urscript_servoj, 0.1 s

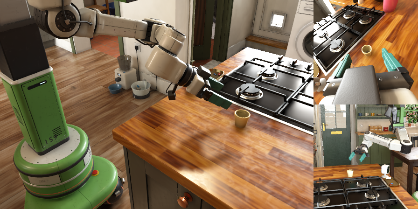R joints -84 71 87 129 -18 -96 -77, 783 254 122, 60 60 -53, 71 -71 0, 94. Torso joints 451. Camera 1135 -407 572, -58 60 -55, 73 68 -3
servoj([-1.4717, 1.2331, 1.5202, 2.2586, -0.3137, -1.6719, -1.3408])
rq_move(0)
set_torso([0.451])

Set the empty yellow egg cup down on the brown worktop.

servoj([-1.4684, 1.2338, 1.5163, 2.2613, -0.3148, -1.6794, -1.3412])
